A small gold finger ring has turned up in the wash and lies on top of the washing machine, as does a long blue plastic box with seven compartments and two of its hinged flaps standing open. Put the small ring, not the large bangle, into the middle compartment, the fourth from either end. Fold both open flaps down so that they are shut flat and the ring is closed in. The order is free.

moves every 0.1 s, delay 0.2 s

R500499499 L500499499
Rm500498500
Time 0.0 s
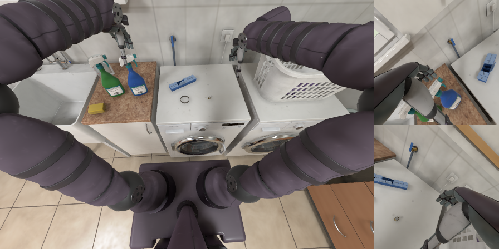C561 R559603391500600500495500600114t515476637i521609641m504609641r487610636l472611618e573531274 L429588394500600500505500400114t515524637i521391641m504391641r487390636l472389618e423531275

Ri498500500m500476498r500488501l500497502
Ri496500500m501443479r501451491l498472508
Ri495500500m502433452r502429464l501433494
Ri496500500m502454446r504439438l505424460
Rm502482462r503470450l507453439
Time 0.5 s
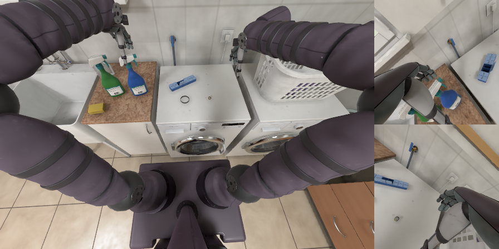C561 R559603391500600500495500600098t515476637i518609641m505567630r488577633l471594625e573531274 L429588394500600500505500400114t515524637i521391641m504391641r487390636l472389618e424531275

Rr502493475l504487453
Rm500499495r500499492l502502483
Rt500501500i500499500r500501494l501501494
R496506499500495500500t500511502i500488500
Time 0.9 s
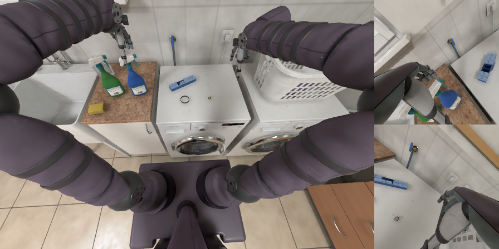C561 R559603391500600500495500600082t515475637i515609641m507535582r492531576l477531566e573531274 L429588394500600500505500400114t515524637i521391641m504391641r487390636l472389618e424531275

R491516500500488500500t500513502
R486526500500481500500t500515502i500488500
R483531500500478500500i500488500
R482532500501477500500i500488500
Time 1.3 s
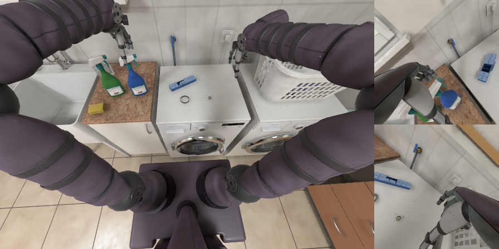C561 R557606391500600500487500599067t515485639i515598641m506535580r491532571l478531563e573531275 L429588394500600500505500400114t515524637i521391641m504391641r487390636l472389618e424531275

R481532500501476500500i500488495
R482533500500476500500t500504497i500488487
R482533500500476501500t500508496i500488483
R483534501500476501500t500512490i500491487
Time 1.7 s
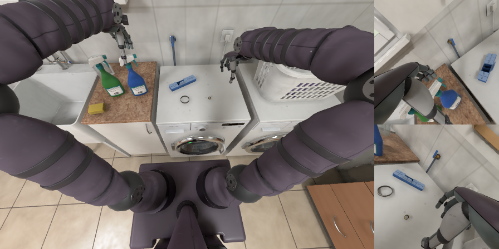C561 R551617392501600500461500592051t515493640i515583638m506535580r491532571l478531563e573533280 L429588394500600500505500400114t515524637i521391641m504391641r487390636l472389618e424531275

R483533501500476501500t500511485i500496494
R484534500500476500500t500510486
R485534500500477500500t499503499i500497499m500500499r500500499
R485535500500477500500t500506503i501492498m500500496r500500497l500501498
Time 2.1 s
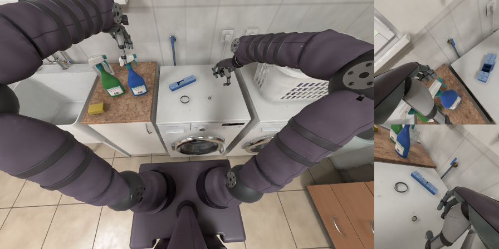C561 R545629392500600500437501578032t516507628i515572622m506535580r491532571l478531563e575537289 L429588394500600500505500400114t515524637i521391641m504391641r487390636l472389618e424531275

R486535500500476501500t500502498i500499500m500500499r500500499l500501500
R488536500500476501500t500508494i500497499m500500498r500500498l500501498
R489536500500476501500t500509493i501495498m500500496r500500496l500500497
R491536500501477500500t499499498i499503501m500500502r500500502l500499501
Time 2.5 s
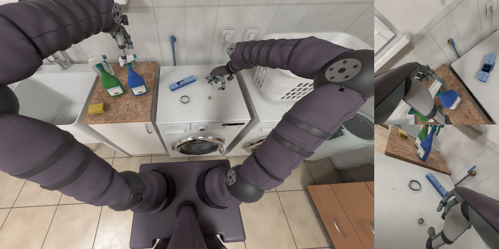C561 R540641392500600500418501557024t516513625i516568621m506535578r492532569l478532562e579543299 L429588394500600500505500400114t515524637i521391641m504391641r487390636l472389618e424531275

R492536500501477500500r500500503
R494535499500476500500
R497533499500476500500
R498525499500481501500
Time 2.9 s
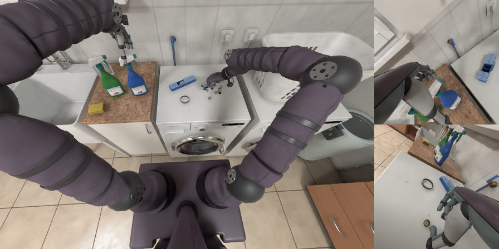C561 R537653393500600500405500533024t515514622i515570622m506535580r492532570l478531562e582552309 L429588394500600500505500400114t515524637i521391641m504391641r487390636l472389618e423531274

hold
hold
R500500499
hold
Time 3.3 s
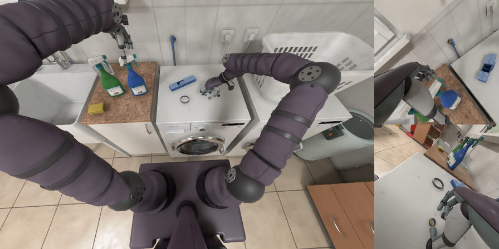C561 R537661393500600500401500513025t515513622i515571622m506535580r491532570l478531563e585561316 L429588393500600500505500400114t515524637i521391641m504391641r487390636l472389618e423531274

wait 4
R500498498
hold
hold
hold
R500500499t501504500i501495500
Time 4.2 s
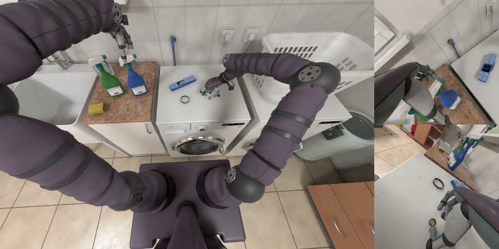C561 R537661393500600500401500513025t515513622i515571622m506535580r491532570l478531563e585561316 L429588393500600500505500400114t515524637i521391641m504391641r487390636l472389618e423531274

R500502500t501503500i501497500m500500499
R500504501t501509498i502492497m500500497r500500497l500501498
R501505502t500501499i500498499m501500500r499500500l500501500
R501505502t500506499i501493498m500500498r500500498l500501498
R501505502t500498501i499502502m500500502r500500502l500500501
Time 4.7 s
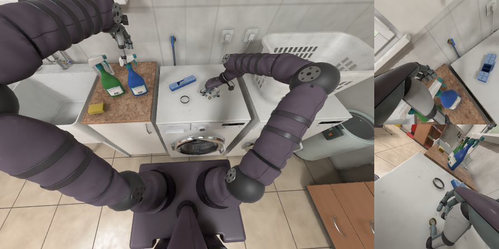C561 R537662393500600500401500513019t515517621i516567622m506535579r491532570l478531562e585561316 L429588394500600500505500400114t515524637i521391641m504391641r487390636l472389618e423531274

R501505502t500501500i500497500m500500499r500500499l500499500
R501506501t500497501i499504502m500500502r500500502l500499502
R500506500r500500501l500500501
R500506499
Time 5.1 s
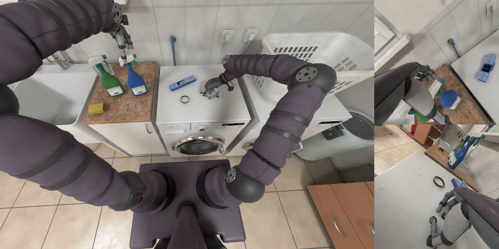C561 R537664394500600500401500513015t515519621i516564622m506535579r491532569l478532562e585563318 L429588394500600500505500400114t515524637i521391641m504391641r487390636l472389618e423531274

R500506499
R500506499
R500506499
R500506499
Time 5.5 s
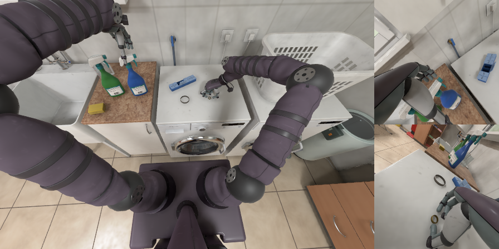C561 R537666394500600500401500513018t515518622i515566623m506535580r491532570l478532563e585564318 L429588393500600500505500400114t515524637i521391641m504391641r487390636l472389618e423531274

R500506499
R500499499
hold
hold
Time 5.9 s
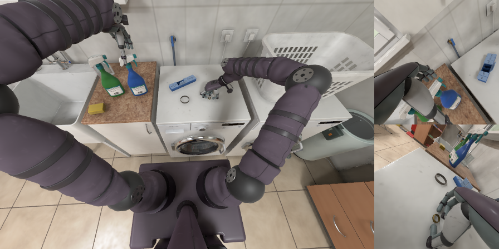C561 R537668394500600500401500513018t515518621i515566622m506535580r491532570l478532563e585565319 L429588393500600500505500400114t515524637i521391641m504391641r487390636l472389618e423531274

Rt500501500
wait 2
Rt500501500i500499500
R500500500t500505500i500495500
hold
Ri500495500
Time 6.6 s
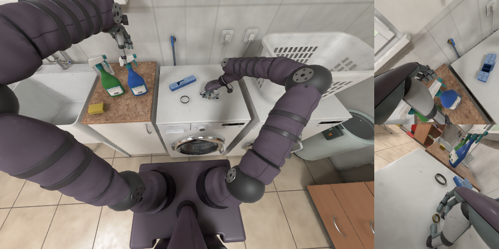C561 R537668394500600500401500513017t515519621i515566622m506535580r491532570l478532563e585565319 L429588394500600500505500400114t515524637i521391641m504391641r487390636l472389618e423531274

R500500500i500495500
hold
Rt500496500i501495500
Ri501495500
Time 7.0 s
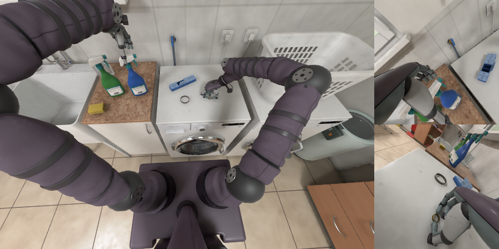C561 R537668394500600500401500513009t515523621i516560622m506535580r491532570l478532563e585565319 L429588394500600500505500400114t515524637i521391641m504391641r487390636l472389618e423531274

hold
Ri500496500
Ri500496500
Ri500496500
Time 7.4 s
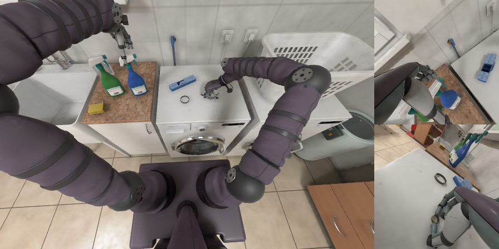C561 R537668394500600500401500513010t515520621i517555622m507535580r491532570l478532563e585565319 L429588394500600500505500400114t515524637i521391641m504391641r487390636l472389618e424531274

R500500499i500496500
R500499499i500498500
R500498499t500503500i500499499m500500499r500500499l500500499
R500495499t500505499i500497498m500500496r500500496l500500497
R499490500500499499500t500504499
R497482500502497499500t500503499i501495498m500500496r500500496l500500497
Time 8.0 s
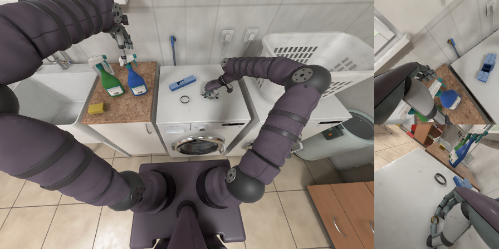C561 R537668394500600500401500513009t515520622i517552623m507535580r491532570l478532563e585565319 L429588394500600500505500400114t515524637i521391641m504391641r487390636l472389618e424531274

R495474501505495500500m500500496r500501496l500500497
R490463504507494500500m500500496
R485456508507493500500m500500496r500501497l500501497
R476453514507493500500m500500496r500501497l500501497
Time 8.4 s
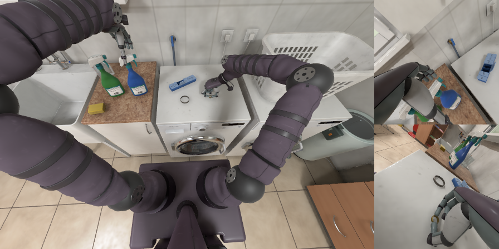C561 R536663395500600502401500510006t516523621i517553623m507535574r491533565l478532559e585563318 L429588393500600500505500400114t515524637i521391641m504391641r487390636l472389618e423531274

R469458520507493500500
R461466525508493500500m500501498r500501498l499501498
R456474528508493500500
R454483530508492500500
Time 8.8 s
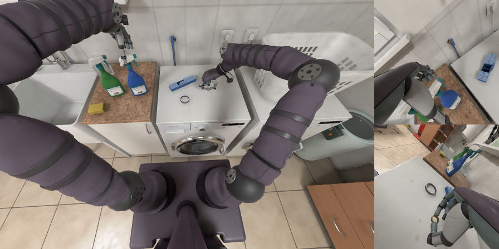C561 R530649400500599510400499502006t516523621i517553623m507535569r491534561l478533555e581558316 L429588394500600500505500400114t515524637i521391641m504391641r487390636l472389618e423531274

R452489531508493500500
R452496532508493500500
R451501532508493500500
R452507532
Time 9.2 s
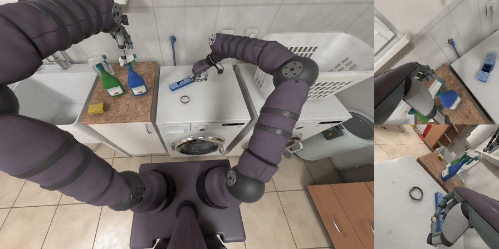C561 R515642410498598519400500494007t516523621i517553623m507536568r491535560l477534554e573561323 L429588394500600500505500400114t515524637i521391641m504391641r487390636l472389618e424531274

R453511531503497500500
R460513527
R469512521
R481508513
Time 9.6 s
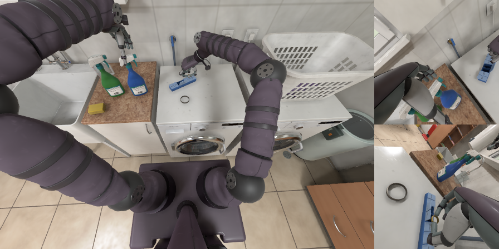C561 R498643422497597525401500487007t516523621i517553623m507536568r491535560l477534554e561570332 L429588393500600500505500400114t515524637i521391641m504391641r487390636l472389618e424531274

hold
hold
R500499499501500500500
hold
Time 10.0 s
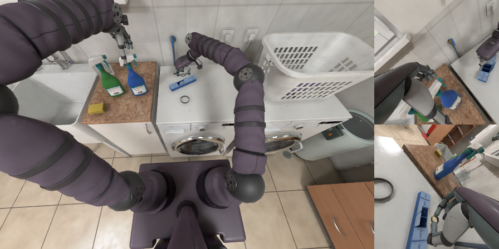C561 R490647428497597525401501487007t516523621i517553623m507536568r491535560l477534554e552577337 L429588393500600500505500400114t515524637i521391641m504391641r487390636l472389618e424531274

hold
R500512500
R498524502501501500500
R498533502
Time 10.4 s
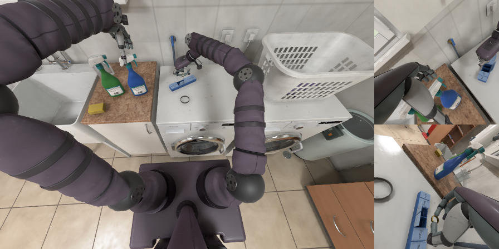C561 R490647428497597525401501487007t516523621i517553623m507536568r491535560l477534554e552577337 L429588393500600500505500400114t515524637i521391641m504391641r487390636l472389618e424531274

R499532501
R500524500
R500515499
R500507499
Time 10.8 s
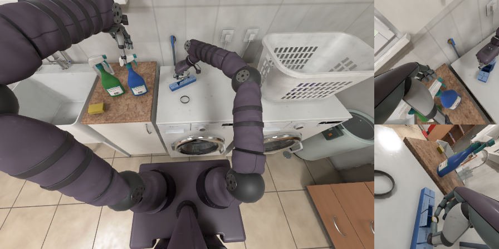C561 R489656429498597526401501488007t516523621i517553623m507536568r491535560l477534554e552581339 L429588393500600500505500400114t515524637i521391641m504391641r487390636l472389618e424531274

hold
hold
hold
Ri501495498r500501499l500501499
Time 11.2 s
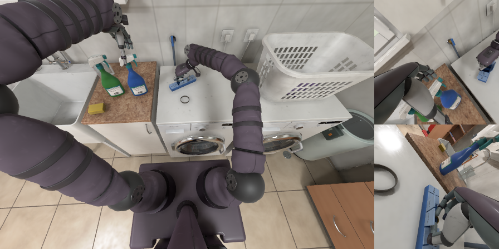C561 R489660429498596526401501488007t516523621i517553623m507536568r491535560l477534554e552582339 L429588393500600500505500400114t515524637i521391641m504391641r487390636l472389618e424531274

Rt500501500i500498499r500501500l500501500
Rt500499500i500501500r500499500l500499500
Rt500496500i500503500r500499501l500499501
Rt500495500i500505500
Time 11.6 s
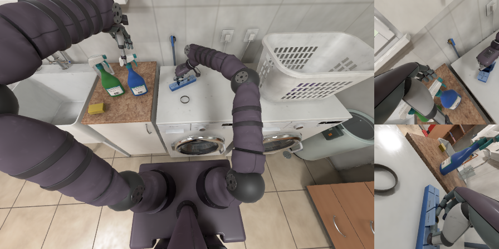C561 R489660429498596526401501488007t516523622i517553624m507536568r491535560l477535554e552582339 L429588393500600500505500400114t515524637i521391641m504391641r487390636l472389618e424531274

Rt499496500
Rt500501500i499507499m500499505r500499504l500499503
Rt500504500i499505499m500499507r500498506l501499505
R502496498i499503499m500500508r500499507l501499506
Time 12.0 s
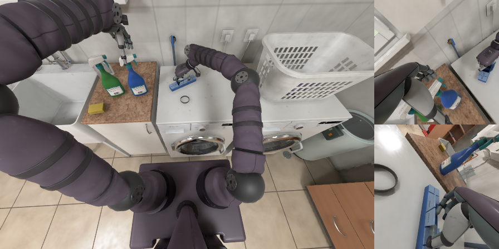C561 R489660429498596526401501488015t515517622i517558624m507536568r491534560l477533554e552582339 L429588393500600500505500400114t515524637i521391641m504391641r487390636l472389618e424531274

R505483492500501499500m500500506r500499505l500499505
R510468486500501497500m500500504r500500504
R513459481500501496500m500500503
R514461481500501495500r500500501l500500501
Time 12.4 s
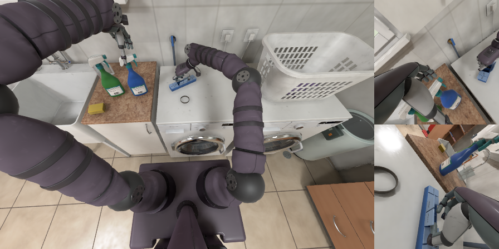C561 R490658427498596526401501488012t516522622i516562623m507535578r491533568l478532561e553581339 L429588393500600500505500400114t515524637i521391641m504391641r487390636l472389618e424531274

R510474486
hold
R502496496
hold
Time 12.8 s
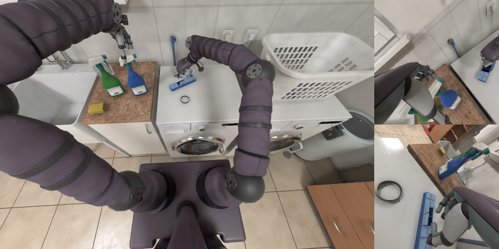C561 R494646422503596527401506489012t516522622i516562623m507535580r491532570l477532563e556570333 L429588393500600500505500400114t515524637i521391641m504391641r487390636l472389618e424531274

hold
hold
R509501487501500499500t499491500i499510500
R516504476501501497500t498491500
R518513474t498491500
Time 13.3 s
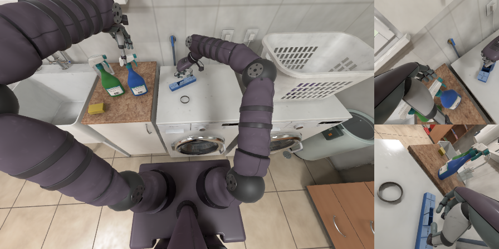C561 R494646422503596526401506489012t516522622i516562623m507535580r491532570l477532563e556569333 L429588393500600500505500400114t515524637i521391641m504391641r487390636l472389618e424531274

R512520481t500496500
R504517493
R499508503
R495500508
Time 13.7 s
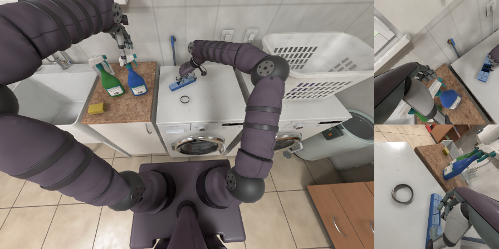C561 R499650415506596527401509490027t514512622i515572623m507535580r491532570l477532563e561564329 L429588393500600500505500400114t515524637i521391641m504391641r487390636l472389618e424531274

R494497510
R493498510
R492500511
R491501512
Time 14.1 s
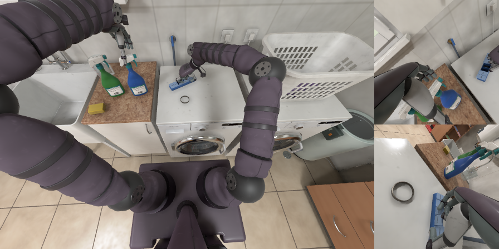C561 R498652417506596527401509490027t515511622i515572623m507535580r491532570l477532563e560566330 L429588393500600500505500400114t515524637i521391641m504391641r487390636l472389618e424531274

R491504513
R492507514
R492512513
R493514511
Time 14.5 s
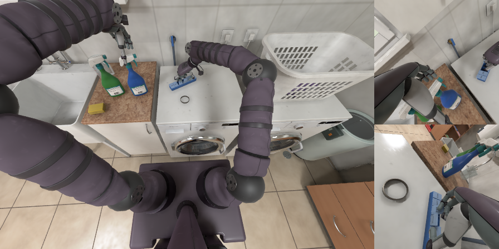C561 R495652421506596527401509490027t515511622i515572623m507535580r491532570l477532563e556570333 L429588393500600500505500400114t515524637i521391641m504391641r487390636l472389618e424531274

R494516508
R497514504
R499512501
hold
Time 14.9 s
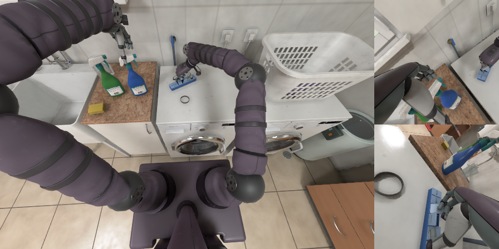C561 R493657426506596527401509490027t515511622i515572623m507535580r491532570l477532563e553575336 L429588393500600500505500400114t515524637i521391641m504391641r487390636l472389618e424531274

R501503499
hold
hold
R504483503
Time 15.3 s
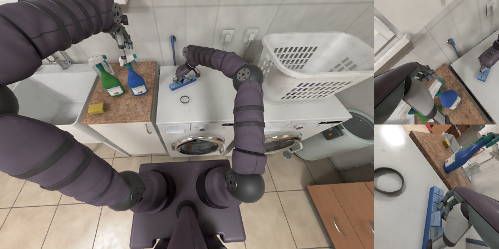C561 R492660426506596527401509490027t515511622i515572623m507535580r491532570l477532563e552577337 L429588393500600500505500400114t515524637i521391641m504391641r487390636l472389618e424531274

R509468505
R517458502
R524461495
R530475484
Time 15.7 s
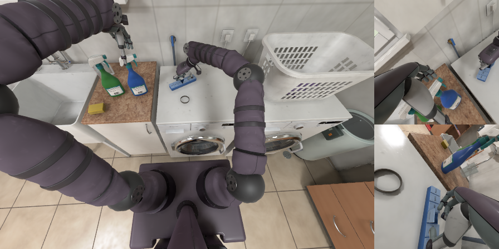C561 R494654427506596527401509490027t515511622i515572623m507535580r491532570l477532563e552576337 L429588393500600500505500400114t515524637i521391641m504391641r487390636l472389618e424531274

R531491476
R525509477
R516520484
R505517494
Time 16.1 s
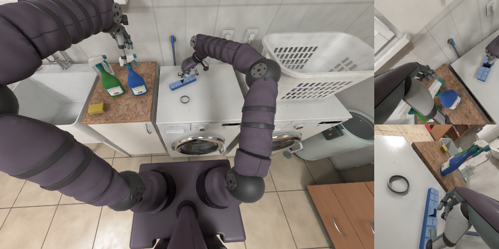C561 R503647422506596527401509490027t515511622i515572623m507535580r491532570l477532563e559569332 L429588393500600500505500400114t515524637i521391641m504391641r487390636l472389618e424531274

R499508502
R495500507
R493497509
R493498511
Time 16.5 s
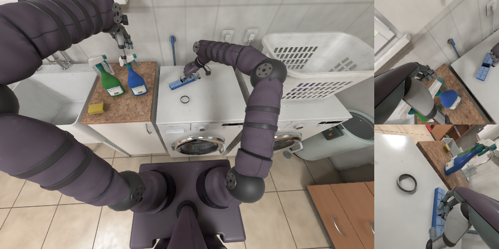C561 R505652421506596527401509490027t515511622i515572623m507535580r491532570l477532563e563568331 L429588393500600500505500400114t515524637i521391641m504391641r487390636l472389618e424531274

R492500511
R492501513
R491504513
R492508514
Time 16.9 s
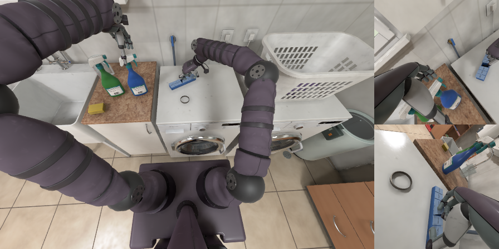C561 R503652425506596527401509490027t515511622i515572623m507535580r491532570l477532563e560571333 L429588393500600500505500400114t515524637i521391641m504391641r487390636l472389618e424531274

R492512513
R493515511
R494516508
R497514504
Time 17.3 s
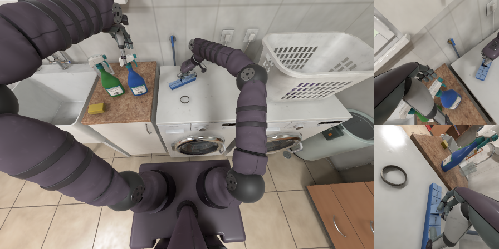C561 R500655430506596527401509490027t515511622i515572623m507535580r491532570l477532563e555577337 L429588393500600500505500400114t515524637i521391641m504391641r487390636l472389618e424531274

R499512501
hold
hold
hold
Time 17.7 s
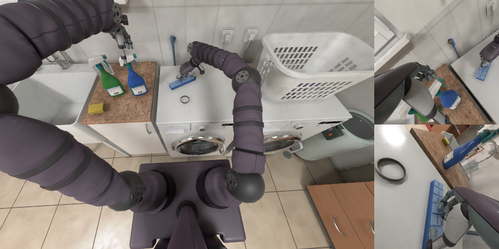C561 R499659431506596527401509490027t515511622i515572623m507535580r491532570l477532563e553581339 L429588393500600500505500400114t515524637i521391641m504391641r487390636l472389618e424531274

R501500499
hold
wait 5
R501490499i501501500
R502479498
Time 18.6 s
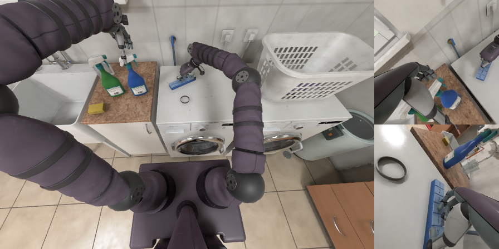C561 R499660431506596527401509490027t515511622i515572622m507535580r491532570l477532563e553581339 L429588393500600500505500400114t515524637i521391641m504391641r487390636l472389618e424531274

R503463494
R506453488
R511450480i499499500
R517452472
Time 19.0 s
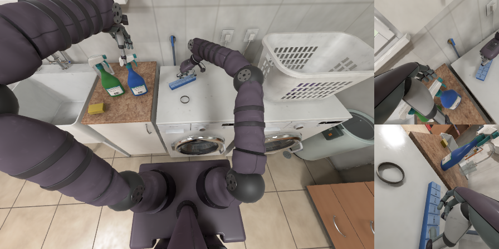C561 R500653430506596527401509490028t515511622i516573622m507535580r491532570l477532563e553579338 L429588393500600500505500400114t515524637i521391641m504391641r487390636l472389618e424531274

R521457465
R522463463
R516475472
hold
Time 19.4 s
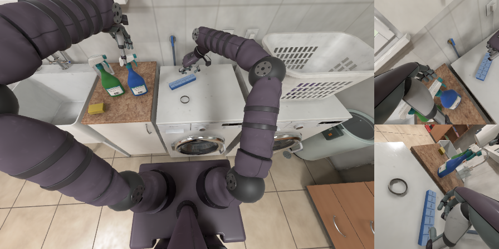C561 R505637422506596528401509490027t515511622i515572622m507535580r491532570l477532563e560566330 L429588393500600500505500400114t515524637i521391641m504391641r487390636l472389618e424531274

hold
hold
hold
hold
